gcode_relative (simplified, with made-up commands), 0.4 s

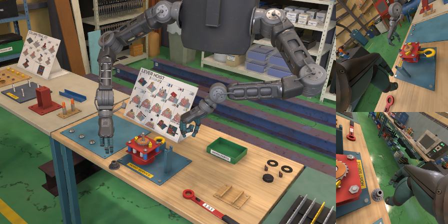R 485 -329 94, 0 1 -100, 90 44 0, 37, tips 15 21 125, 24 73 126, 6 73 125, -10 40 67. L 407 13 203, 0 0 -100, -47 88 0, 12, tips 16 -28 124, 15 -66 126, 6 -44 74, -10 -40 66. Base. Camera 1581 371 947, -83 -32 -46, -37 93 2

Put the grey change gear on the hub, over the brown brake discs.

T1 G91 G1 X3.5 Y16.5 Z-29.7 A-0.2 B0.0 C-2.1 S30.7
T1 M100 (thumb) 0.1 3.0 -1.2
T1 M100 (index) 0.0 -2.4 -0.5
T1 M100 (middle) 0.0 -2.7 0.3
T1 M100 (ring) 0.0 0.0 -1.2
T2 G91 G1 X1.9 Y40.3 Z9.2 A0.3 B-0.2 C-2.9 S12.0
